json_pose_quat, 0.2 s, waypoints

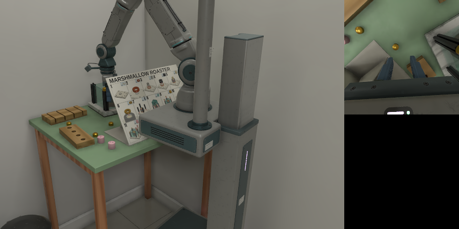R 475 106 136, 0 0 -100, 76 -65 0, 37. Base. Camera -640 1029 617, 57 -73 -37, -78 -62 2
{"arm": {"position": [0.475, 0.106, 0.136], "rotation": [0.001, 0.909, 0.416, 0.000], "gripper": 0.037}, "base": [0.000, 0.000, 0.000]}

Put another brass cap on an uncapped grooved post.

{"arm": {"position": [0.458, 0.117, 0.086], "rotation": [0.001, 0.894, 0.448, 0.000]}}
